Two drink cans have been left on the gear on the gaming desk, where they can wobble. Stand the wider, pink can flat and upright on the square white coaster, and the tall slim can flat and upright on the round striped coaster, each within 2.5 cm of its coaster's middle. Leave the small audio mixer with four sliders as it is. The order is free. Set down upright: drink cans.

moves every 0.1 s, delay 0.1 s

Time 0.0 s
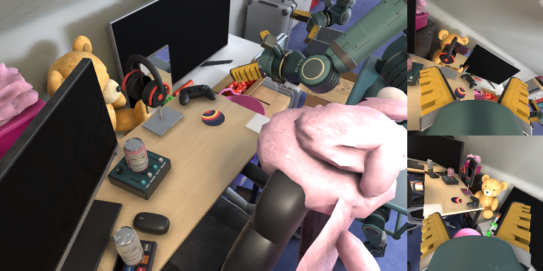C547 R594644531408509462462458582087e663560560 L527603416432520570560460569087e623539396

hold
L495502501499499500500
L487505502498497499500
L475512503495494499500
L464519503492491498500
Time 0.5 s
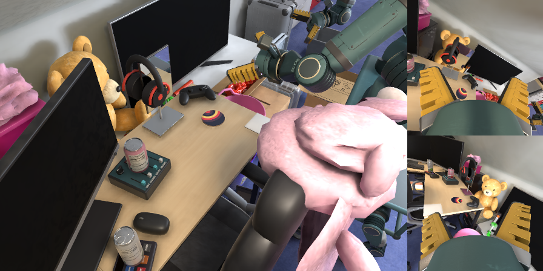C547 R594644531408509462462458582087e663560560 L523605416430522568558461572087e622539396

L459524501490488497500
L458527498489486496500
L460529495488485495500
L463529494489486494500
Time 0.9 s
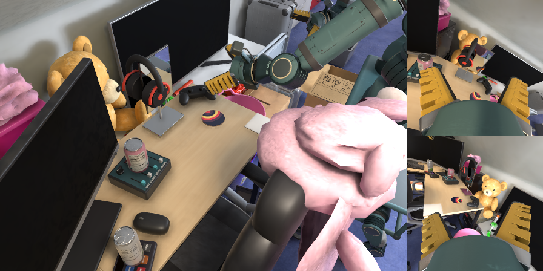C547 R594644531408509462462458582087e663559560 L505616416420536549540471587087e608545394

L465529493489486493500
L466529491489485492500
L466531489489485491500
L467532488490486491500
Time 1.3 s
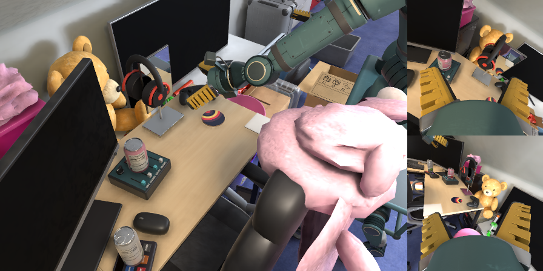C547 R594644531408509462462458582087e663559560 L490629412418551526520482596087e596551395

L467534488491486490500
L466536487492486489500
L466537486492487489500
L465538484493487489500
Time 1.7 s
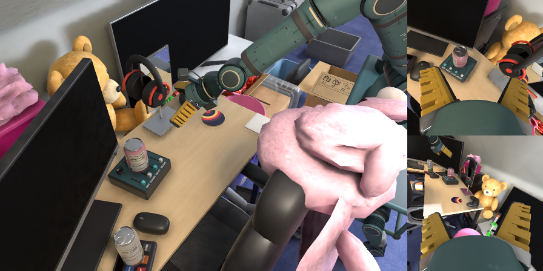C547 R594644531408509462462458582087e663559560 L477643407424564505500492600087e581560405

L466538485494488490500
L467538486496490491500e466542507
L473532489497492493500e474539497
L479524490498494496500e481532496
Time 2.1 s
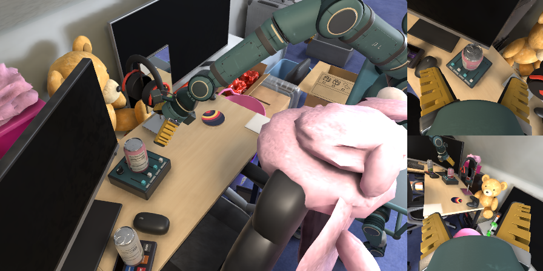C547 R594644531408509462462458582087e664560560 L464658402433574491485499599087e567576409

L488513495499497498500
hold
L499501499
L500500500
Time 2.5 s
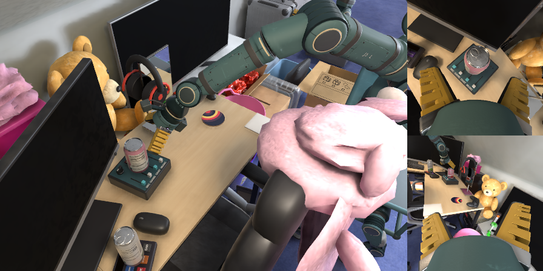C547 R594644531408509462462458582087e663560560 L461662401435575488482500598087e564581408

hold
L497503500
L492508500
L486516499
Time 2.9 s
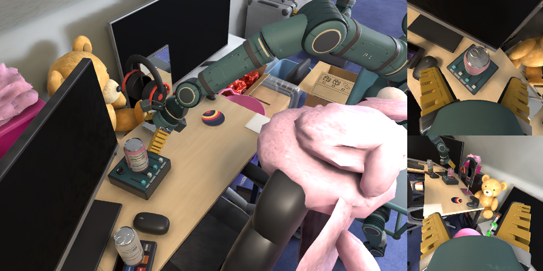C547 R594644531408509462462458582087e663560560 L459663401435575488482500598087e563583408

L480523497
L478526496
L480523496
L484517497500500501500
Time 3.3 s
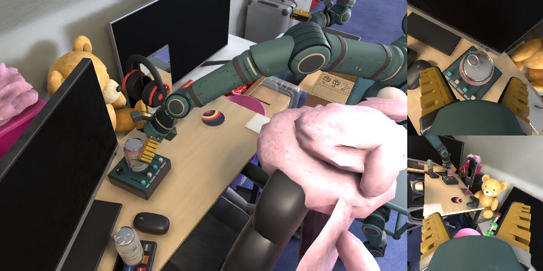C547 R594644531408509462462458582087e664560560 L451673400435575488482500598087e558598406

L489513498
L493508498
L497504500
hold
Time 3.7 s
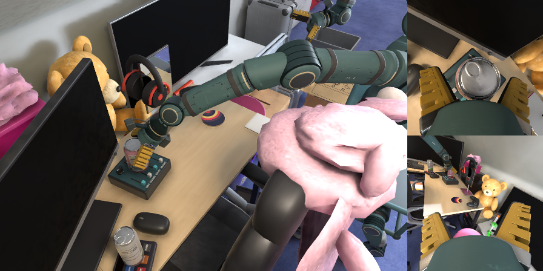C547 R594644531408509462462458582087e663560560 L447677399435575488482500598087e556605406

L500500501500500500468
L500500500
hold
hold
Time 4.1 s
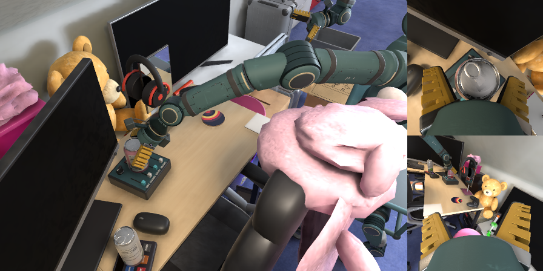C547 R594644531408509462462458582087e663560560 L447677399435575488482500598076e556605406

hold
hold
hold
hold
L500492499
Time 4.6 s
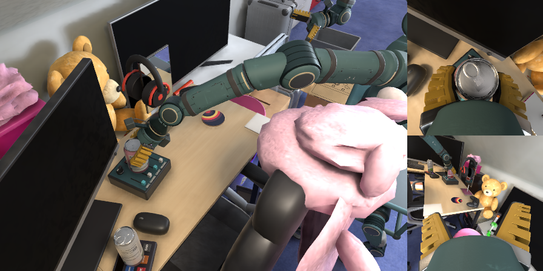C547 R594644531408509462462458582087e663560560 L447677399435575488482500598061e556605406

L502482500
L509469504500499501500
L521462509500498501500
L536467514499497500500
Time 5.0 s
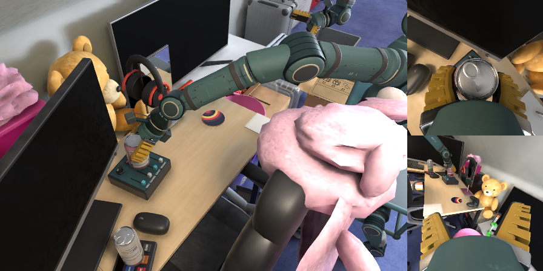C547 R594644531408509462462458582087e664560560 L451667401435575487481500598061e559593407

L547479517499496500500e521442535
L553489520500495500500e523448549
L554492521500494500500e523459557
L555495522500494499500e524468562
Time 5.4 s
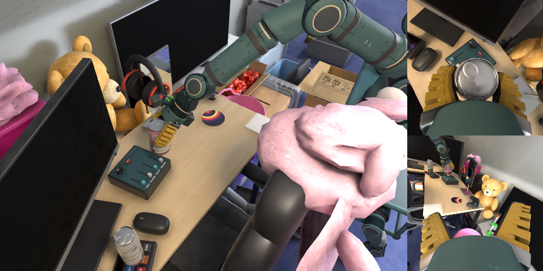C547 R594644531408509462462458582087e663560560 L471662408435574483475500597061e568572425

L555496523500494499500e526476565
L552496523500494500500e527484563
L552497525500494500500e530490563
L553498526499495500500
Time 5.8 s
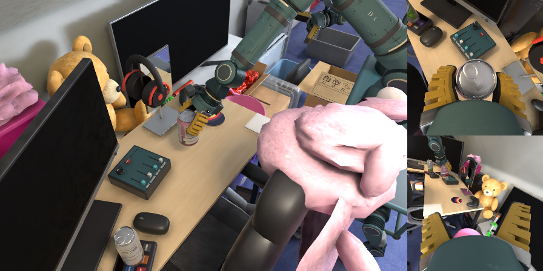C547 R594644531408509462462458582087e663560560 L493660418437575479467499594056e579564451

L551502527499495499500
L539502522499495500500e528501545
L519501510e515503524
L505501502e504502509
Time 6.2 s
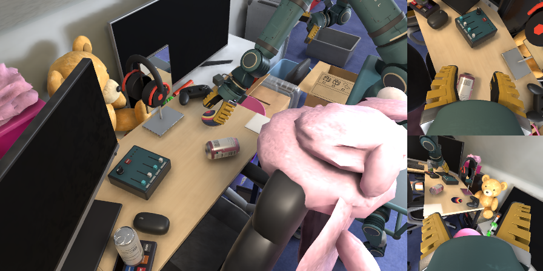C547 R594644531408509462462458582087e663559560 L509660426438574475462500592056e590564469

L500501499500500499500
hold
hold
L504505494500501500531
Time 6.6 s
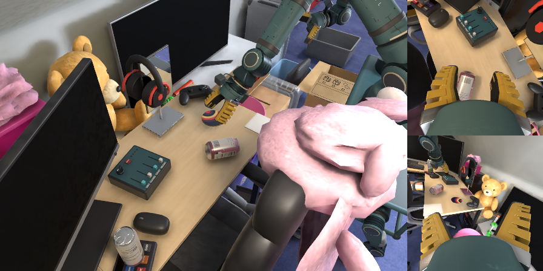C547 R594644531408509462462458582087e663560560 L509660426439575475462500592056e590564468

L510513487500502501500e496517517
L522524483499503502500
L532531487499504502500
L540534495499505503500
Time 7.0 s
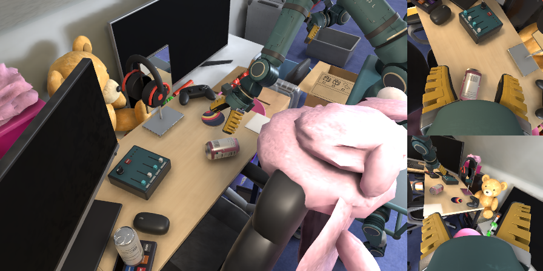C547 R594644531408509462462458582087e663559560 L517669421436573477466500594087e588575479

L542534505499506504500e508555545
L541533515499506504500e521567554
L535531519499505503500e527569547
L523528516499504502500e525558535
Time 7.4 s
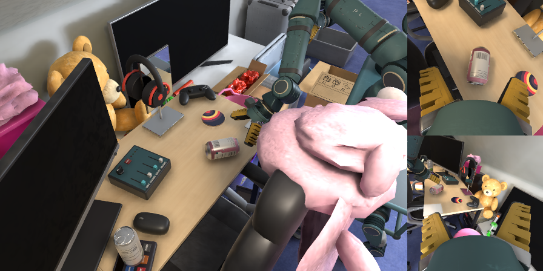C547 R594644531408509462462458582087e663559560 L533683425431570481473500596087e595600498

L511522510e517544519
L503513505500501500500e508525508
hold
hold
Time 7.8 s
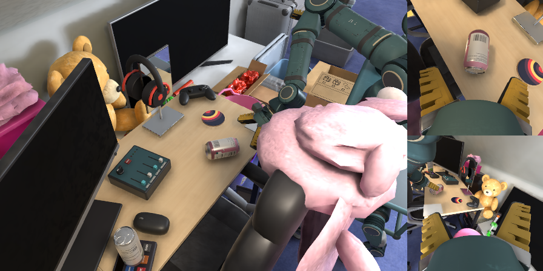C547 R594644531408509462462458582087e663559560 L536689428430569482475500597087e600612504

hold
L494504499
L487510498
L480518496
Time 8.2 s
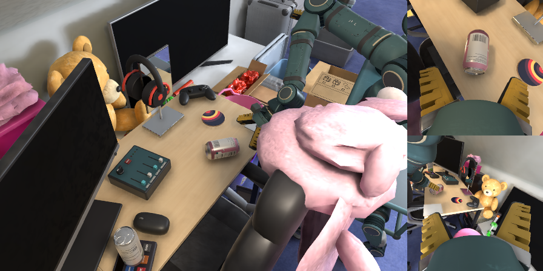C547 R594644531408509462462458582087e663559560 L534690428430569482475500597087e598614503

L476523495e483524491
L477523494e486527493
L480519495e488523493
L485514496e492516495
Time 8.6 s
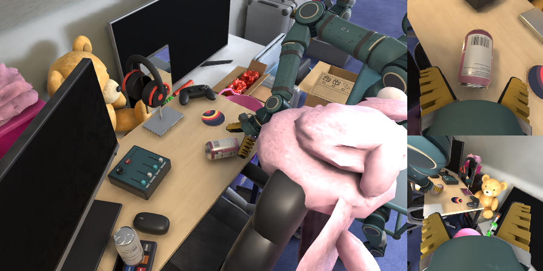C547 R594644531408509462462458582087e663560560 L525699425430569482475500597087e592623499

L489511497e494512496
L494506498e497507498
L498502500e500503500
hold
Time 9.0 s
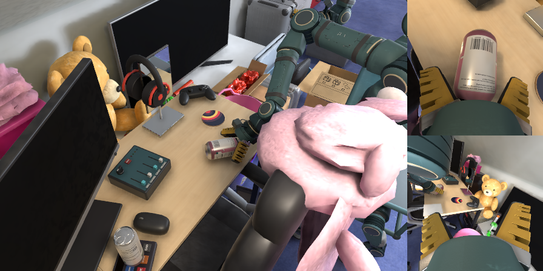C547 R594644531408509462462458582087e663559560 L521702425430569482475500597087e590627498

L500500500500500500468
L500500500
L500500500
hold
hold
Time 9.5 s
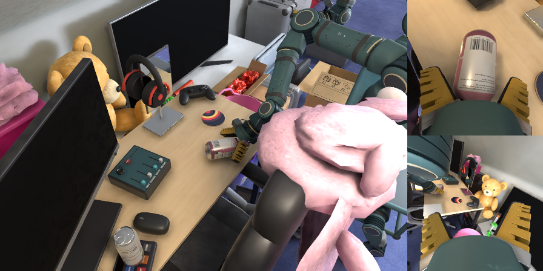C547 R594644531408509462462458582087e663560560 L521702425430569482475500597083e590627498

hold
hold
hold
L500492500
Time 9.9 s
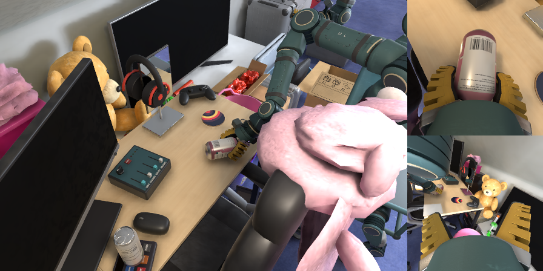C547 R594644531408509462462458582087e663559560 L521702425430569482475500597062e590627498

L500484500500501499500
L501478500501503495500
L503478501502506489500
L505478502503508486500e486452482
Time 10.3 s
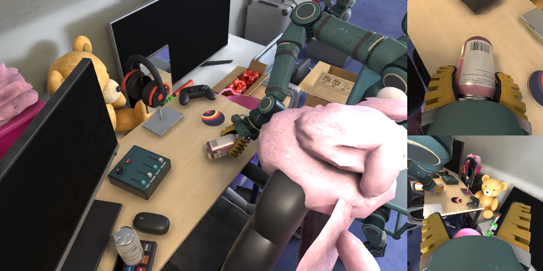C547 R594644531408509462462458582087e663559560 L522695425435574486480501598061e587615496

L507479503503509484500e489453481
L510480503502510483500
L513482504502510483500
L515484504501509484500
